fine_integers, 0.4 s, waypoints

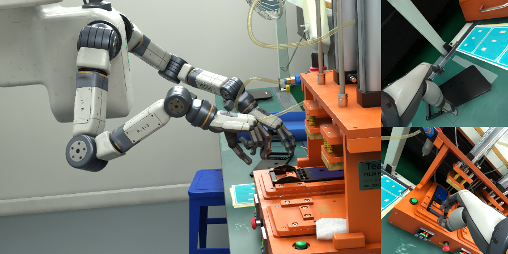R 416 -334 182, 34 1 -94, 94 0 34, 20, tips 15 29 125, 24 64 126, 6 64 126, -10 40 66, -22 39 59. L 492 111 50, 5 -1 -100, -94 34 -5, 96, tips 15 12 123, 24 -105 124, 6 -106 125, -10 -40 67, -21 -39 60. Camera 336 -1738 630, -4 97 -25, 99 2 -10
41567,-33359,18152,20346,20418,3602,2037,1546,2894,12479,2391,6440,12564,605,6423,12562,-1010,4035,6604,-2156,3930,5921,49244,11125,4974,-17848,25500,-593,9600,1504,1229,12299,2374,-10540,12434,594,-10614,12531,-981,-3962,6657,-2125,-3891,5987

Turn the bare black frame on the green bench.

41551,-33348,18151,20346,20418,3602,2081,1536,2876,12474,2393,6432,12565,629,6380,12517,-1013,4053,6611,-2129,3940,5915,48905,11588,815,-17905,25809,-15,9600,1501,1196,12309,2379,-10544,12432,548,-10616,12531,-986,-3972,6651,-2100,-3889,5992
